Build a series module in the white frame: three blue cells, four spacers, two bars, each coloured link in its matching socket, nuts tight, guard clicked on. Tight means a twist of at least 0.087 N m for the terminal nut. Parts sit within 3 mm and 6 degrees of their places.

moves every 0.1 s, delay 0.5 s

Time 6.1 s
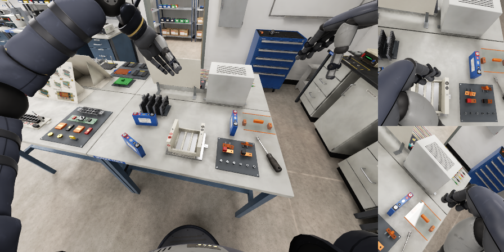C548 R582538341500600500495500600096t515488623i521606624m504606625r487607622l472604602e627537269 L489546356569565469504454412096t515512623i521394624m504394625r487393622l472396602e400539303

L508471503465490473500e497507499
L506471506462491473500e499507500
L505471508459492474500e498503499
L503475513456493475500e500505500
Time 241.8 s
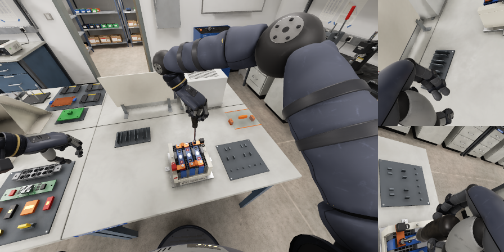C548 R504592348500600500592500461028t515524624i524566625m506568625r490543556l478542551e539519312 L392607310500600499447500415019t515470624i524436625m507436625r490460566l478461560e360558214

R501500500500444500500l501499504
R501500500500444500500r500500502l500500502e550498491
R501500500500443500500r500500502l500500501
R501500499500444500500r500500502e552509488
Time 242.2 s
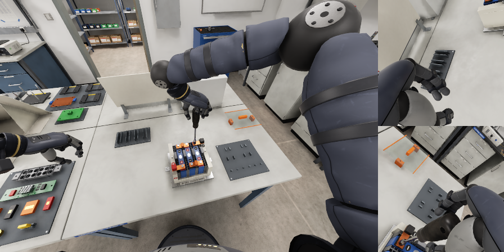C548 R504592348500600500593500537043t515518624i524576625m506576625r490541561l478540555e549515311 L392607310500600499447500415019t515470624i524436625m507436625r490460566l478461560e360558214

R501500500500449500500r500500502
R501500501499454501500
R501500501499459501500e528513492
R501500502500463501500
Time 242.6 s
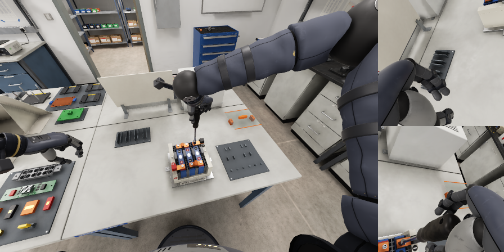C548 R504592348501600500532500595044t515517624i524576625m506576625r490541563l479539559e568512308 L392607310500600499447500415019t515470624i524436625m507436625r490460566l478461560e360558214

R500500502500466501500
R500500501499467500500e513531505
R500500501500466500500e512542508
R501501501500464500500
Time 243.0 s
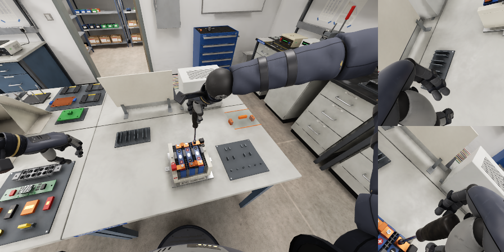C548 R504592347501600500455500589044t515517624i524576625m506577625r490541566l479539560e588517304 L392607310500600499447500415019t515470624i524436625m507436625r490460566l478461560e359558214

R502501501500462500500
R500501500500457500500
R499501500500452500500
R499500500500448499500e463515520
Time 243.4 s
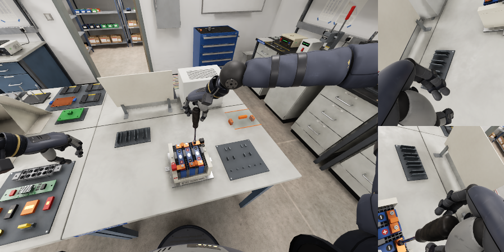C548 R504591348501600500415501553044t515517624i524576625m506577625r490541566l479539560e595526303 L392607310500600499447500415019t515470624i524436625m507436625r490460566l478461560e360558214

R499500500500445499500
R499500500500443499500e446503519
R500501500500444499500
R500500500500462499500
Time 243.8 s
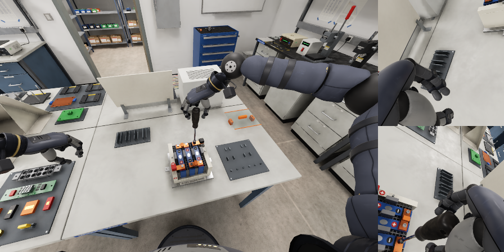C548 R504592348501600501400501497044t515517624i524576625m506577625r490541566l479539560e593541308 L392607310500600499447500415019t515470624i524436625m507436625r490460566l478461560e359558214

hold
hold
R503500500500500499500
hold
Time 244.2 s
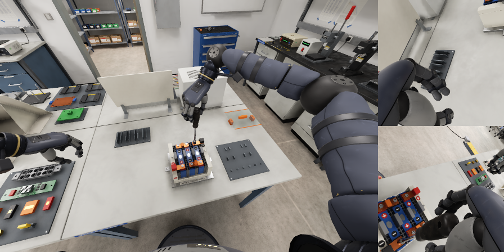C548 R504592348500600501434500425044t515517624i524576625m506577625r490541566l479539560e575546316 L392607310500600499447499415019t515470624i524436625m507436625r490460566l478461560e360558214

Rt500502500i500498500m500498500
Rt500505500i500495500m500495500
hold
Rt500504500i500496500m500495500
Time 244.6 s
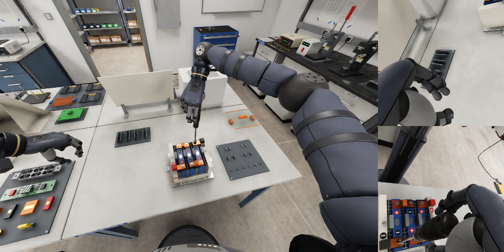C548 R504592348500600500462500407044t515517624i524576625m506577625r490541566l479539560e566546319 L392607310500600499447500415019t515470624i524436625m507436625r490460566l478461560e360558214

Rt500503500i500496500m500495500
Rt500503500i500496500m500495500
Rt500503500i500496500m500495500
Rt500499500i500496500m500495500
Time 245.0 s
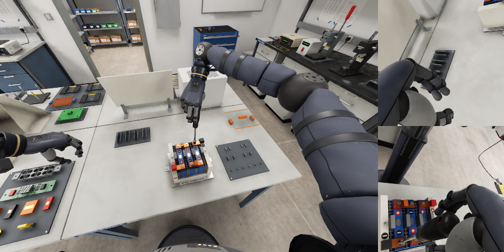C548 R504592348500600500462500407040t515519624i524574625m506574625r490541566l479539560e565546319 L392607310500600499447500415019t515470624i524436625m507436625r490460566l478461560e360558214

Rt500502500i500499500m500499500
Rt501510498i499497499m500498498r500500498l500500498
Rt502518495i499495498m500495497r500500497
Rt502519495i499492498m500493497l501500497
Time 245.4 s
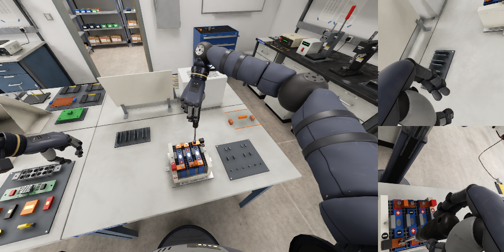C548 R504592348500600500462500407030t515523624i524569625m506568625r490541566l479539560e565546319 L392607310500600499447500415019t515470624i524436625m507436625r490460566l478461560e359558214

R500500500500501500500i499491498m500491498r500500497
R500500500501519500500t501516496i499490498m500491497r500500497l501501498e520498496
R500500500501543500500l500500498
R502500500500555500500t501517496r500500497l500500498e552495485
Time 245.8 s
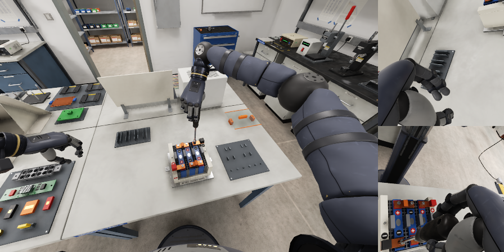C548 R504591348500600500462500407028t515523624i524567625m506566625r490541565l479539559e565546319 L392607310500600499447500415019t515470624i524436625m507436625r490460566l478461560e360558214

R503500500500557501500
R502500499501554501500t502518495r500501497l500501498
R500500499501551501500e536482480
R498500500500547501500e524471482
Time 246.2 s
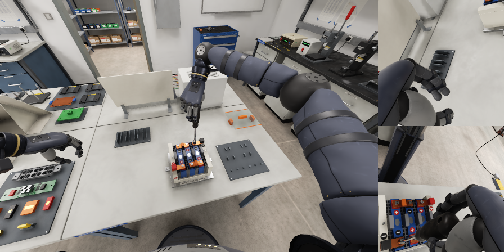C548 R504592348501600501452501412026t515526624i524567625m506566625r490541561l479540556e569546318 L392607310500600499447500415019t515470624i524436625m507436625r490460566l478461560e360558214

R499500500500541501500t504518495r499501498l500501498
R500500499501536501500e505468488
R500500499501534501500
R500500500500534500500
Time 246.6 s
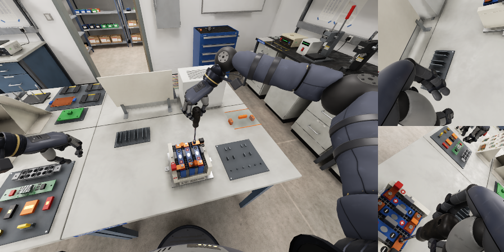C548 R504591348501600501403502476026t514525624i524566625m506566625r490541559l479540554e589543311 L392606310500600499447499415019t515470624i524436625m507436625r490460566l478461560e359558214

R500500500500534500500e491483499
R500500500500534500500e493502505
R500500500500538500500
R500500501500544500500
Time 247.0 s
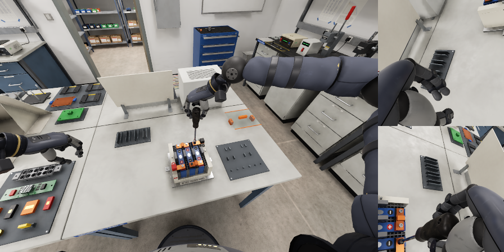C548 R504592348501600500408501538026t515525624i524566625m506566625r490542556l478541551e596530304 L392607310500600499447500415019t515470624i524436625m507436625r490460566l478461560e360558214

R500500500501549500500
R499500500501554500500
R498500500500557500500e448492515
R499500500500558499500
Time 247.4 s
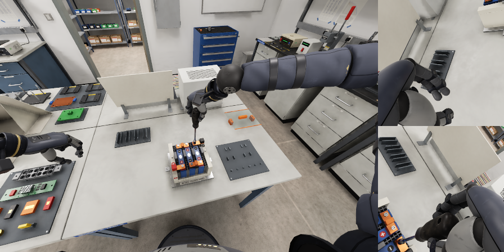C548 R504592348501600500438501579026t515525624i524566625m506566625r490542556l478542551e594524304 L392607310500600499447500415019t515470624i524436625m507436625r490460566l478461560e360558214

R500500501500558499500e448500510
R501500500499558500500
R501500499499558500500
R500500499499558499500e460504502
